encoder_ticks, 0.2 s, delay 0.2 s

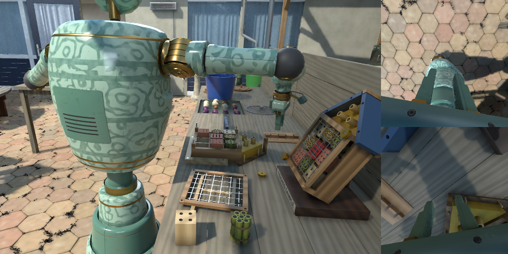R joints 60 91 -71 98 109 -80 133, 378 -556 154, 12 -3 -99, -97 21 -12, 36. L joints 25 63 -24 128 117 -130 -54, 343 330 161, 0 -1 -100, 54 -84 1, 29. Torso joints 383. Base. Camera -720 -554 514, 88 32 -34, 35 -94 1
2731,3083,1244,3158,3286,1132,3562,36,2332,2769,1775,3508,3374,566,1429,29,383,0,0,2048

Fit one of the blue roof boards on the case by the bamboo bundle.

2725,3070,1253,3068,3276,1139,3685,36,2333,2769,1774,3508,3374,566,1429,29,383,0,0,2048
